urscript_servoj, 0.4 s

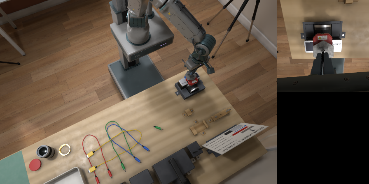R joints 29 23 50 108 -20 58 -154, 507 90 993, 0 1 -100, 6 -100 -1, 4. Torso joints 476. Base. Camera 820 -374 1841, -37 17 -91, 46 89 -2
servoj([0.5135, 0.4039, 0.8797, 1.8765, -0.3485, 1.0201, -2.6930])
rq_move(245)
set_torso([0.476])
set_base([0.000, 0.000, 0.0000])

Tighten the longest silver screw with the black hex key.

servoj([0.5034, 0.4039, 0.8666, 1.8796, -0.3456, 1.0125, -2.6505])
rq_move(254)
set_base([0.000, 0.000, -0.0003])
